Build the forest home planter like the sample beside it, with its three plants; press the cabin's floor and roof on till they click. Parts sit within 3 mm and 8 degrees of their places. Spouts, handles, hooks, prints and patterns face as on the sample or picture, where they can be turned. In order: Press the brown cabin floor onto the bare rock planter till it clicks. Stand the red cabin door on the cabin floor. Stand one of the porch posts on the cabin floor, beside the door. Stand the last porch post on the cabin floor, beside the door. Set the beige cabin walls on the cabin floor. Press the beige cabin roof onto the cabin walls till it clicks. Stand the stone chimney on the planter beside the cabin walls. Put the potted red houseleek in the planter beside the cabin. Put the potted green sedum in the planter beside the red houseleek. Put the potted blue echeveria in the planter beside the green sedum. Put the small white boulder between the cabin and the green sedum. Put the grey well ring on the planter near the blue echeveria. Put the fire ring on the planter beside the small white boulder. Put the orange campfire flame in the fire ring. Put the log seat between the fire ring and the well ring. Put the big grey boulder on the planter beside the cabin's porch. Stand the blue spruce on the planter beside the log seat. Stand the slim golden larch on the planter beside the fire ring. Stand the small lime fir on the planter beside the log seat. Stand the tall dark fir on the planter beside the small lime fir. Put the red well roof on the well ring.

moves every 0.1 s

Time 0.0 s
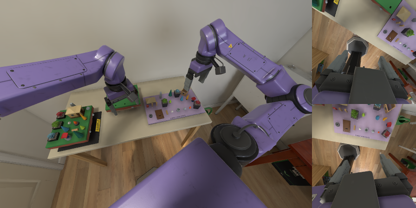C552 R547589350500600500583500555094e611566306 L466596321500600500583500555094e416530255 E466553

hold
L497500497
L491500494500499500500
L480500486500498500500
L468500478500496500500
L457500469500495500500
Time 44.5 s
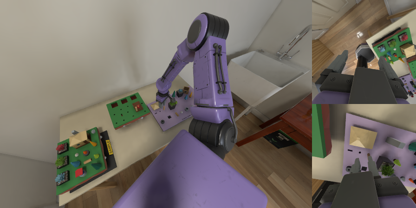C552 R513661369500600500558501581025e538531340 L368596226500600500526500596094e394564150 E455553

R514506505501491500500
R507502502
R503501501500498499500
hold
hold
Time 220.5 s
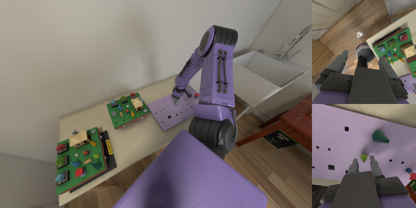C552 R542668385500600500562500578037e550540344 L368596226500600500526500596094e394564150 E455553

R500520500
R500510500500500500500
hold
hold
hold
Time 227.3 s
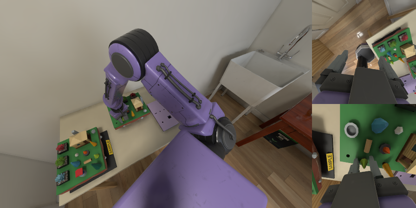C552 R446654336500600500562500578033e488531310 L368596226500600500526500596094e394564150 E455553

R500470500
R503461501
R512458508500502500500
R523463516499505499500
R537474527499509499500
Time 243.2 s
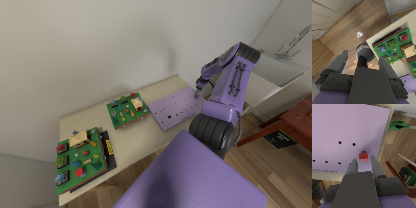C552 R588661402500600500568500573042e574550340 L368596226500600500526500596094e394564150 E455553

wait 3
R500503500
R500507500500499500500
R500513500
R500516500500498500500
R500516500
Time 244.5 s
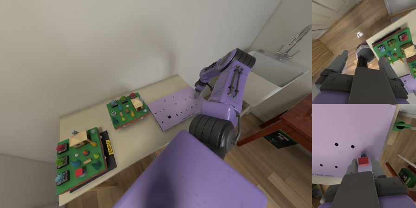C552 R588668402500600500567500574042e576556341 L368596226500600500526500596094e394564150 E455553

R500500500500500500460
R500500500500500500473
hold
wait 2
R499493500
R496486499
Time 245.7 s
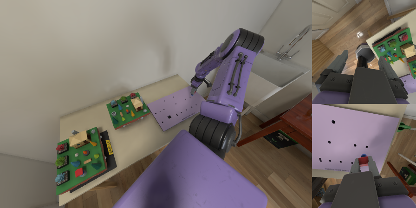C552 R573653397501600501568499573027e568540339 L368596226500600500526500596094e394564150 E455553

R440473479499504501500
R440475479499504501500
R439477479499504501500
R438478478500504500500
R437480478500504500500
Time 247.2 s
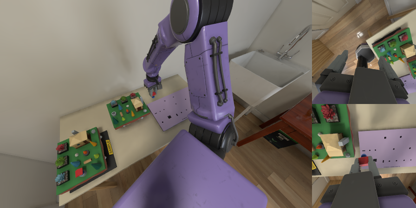C552 R492629369501600500581499559027e520513318 L368596226500600500526500596094e394564150 E455553

R436491478499504501500
R436492478500504501500
R435493478500504500500
R435495478500504500500
R435497478500505501500
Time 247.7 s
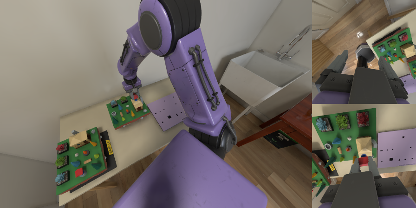C552 R464626360501600500584499554027e505516311 L368596226500600500526500596094e394564150 E455553

R436500478500505501500
R436503478500504501500
R437508478500503500500
R440515479500502501500e472527502
R445521481e477530510
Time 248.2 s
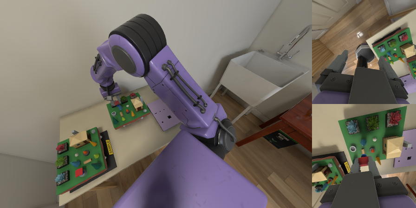C552 R437629350501600500587499549027e491525307 L368596226500600500526500596094e395564150 E455553

R459526487e484528515
R474527492e485525511
R488523497e490517507
R495516499e494511504
R499508500
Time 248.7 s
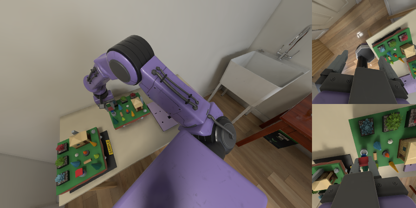C552 R427639347500600500587500549027e485534311 L368596226500600500526500596094e394564150 E455553

hold
hold
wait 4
R500504500
R500509501
R501515501
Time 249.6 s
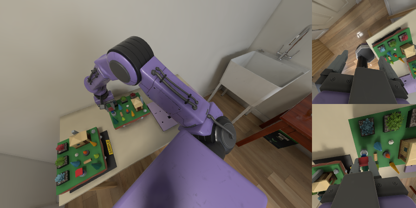C552 R427640347500600500587500549027e485535311 L368596226500600500526500596094e394564150 E455553

R501517501500501500500
R500516500
R500514500
R500511500
R500509500
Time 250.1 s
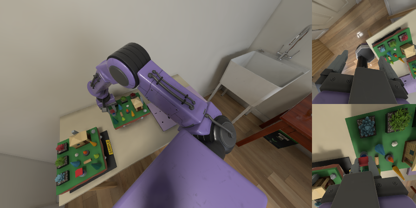C552 R427647347500600500588500548027e483539312 L368596226500600500526500596094e394564150 E455553

R500506500
hold
hold
hold
R500501500
R500500500500500500512
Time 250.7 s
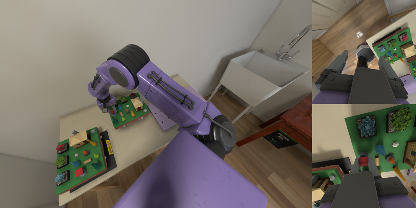C552 R427648348500600500588500548027e482540313 L368596226500600500526500596094e394564150 E455553

hold
hold
hold
hold
hold
hold
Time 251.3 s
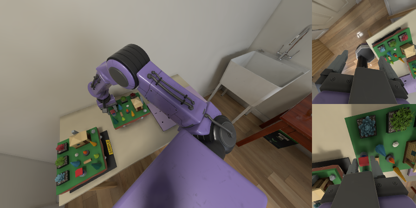C552 R427648347500600500588500548039e482540313 L368596226500600500526500596094e394564150 E455553

R500494500
R501487500
R501479500
R503475499
R509468496
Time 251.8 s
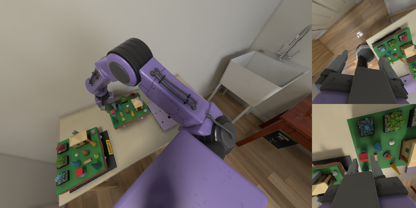C552 R428641347500600500588500548039e484536311 L368596226500600500526500596094e394564150 E455553

R517461493
R526454491
R531451489
R534452487
R534456487499500499531
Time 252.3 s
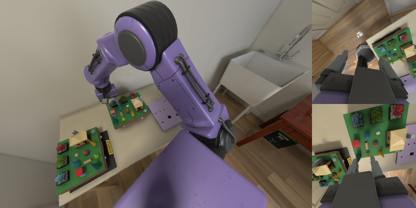C552 R439621343499600501588500548039e495520305 L368596226500600500526500596094e394564150 E455553

R531465489
R526475491499500499540
R519487493499500499524
R513495495
R507499497
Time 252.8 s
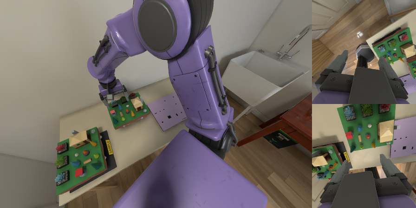C552 R448612339500600500588500548094e505511300 L368596226500600500526500596094e394564150 E455553

hold
hold
hold
hold
hold
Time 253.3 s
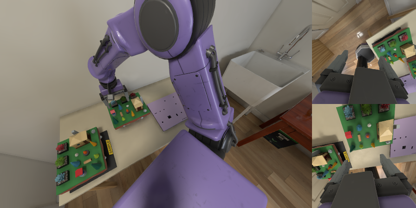C552 R449612339500600500588500548094e506511300 L368596226500600500526500596094e394564150 E455553

hold
hold
hold
hold
hold
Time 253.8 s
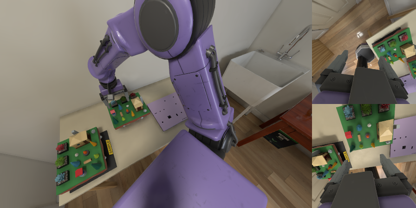C552 R449612339500600500588500548094e506511300 L368596226500600500526500596094e394564150 E455553

done
